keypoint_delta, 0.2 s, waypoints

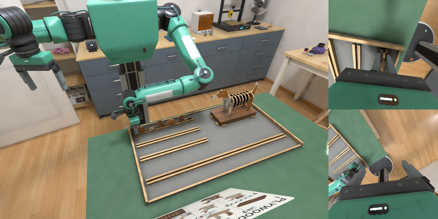R -427 297 503, 0 100 1, -100 0 7, 110. L -174 643 605, 0 100 0, -33 0 94, 17. Base. Camera 687, -2 64 77, 100 3 0

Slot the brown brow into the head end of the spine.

R500500500 L500500500505500485494500516 B500500500
